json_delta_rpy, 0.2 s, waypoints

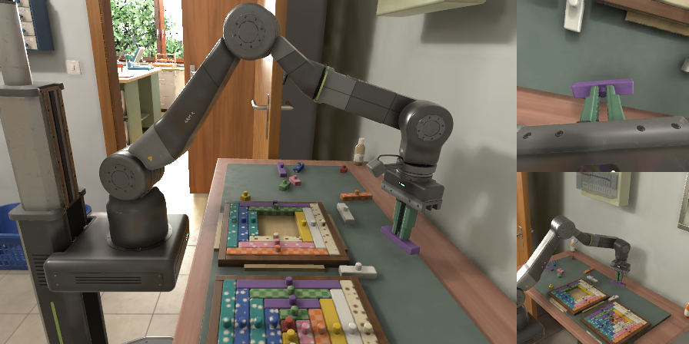R 657 -197 79, 0 0 -100, -30 95 0, 10. Base. Camera 326 -776 427, 5 93 -36, 100 -4 4

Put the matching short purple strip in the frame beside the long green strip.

{"arm": {"position": {"x": -19.6, "y": 10.8, "z": 10.0}, "rotation": {"roll": -0.5, "pitch": -0.6, "yaw": 7.7}, "grip": 0.07}, "base": {"forward": 0.4, "left": -0.4, "turn_left": 0.0}}
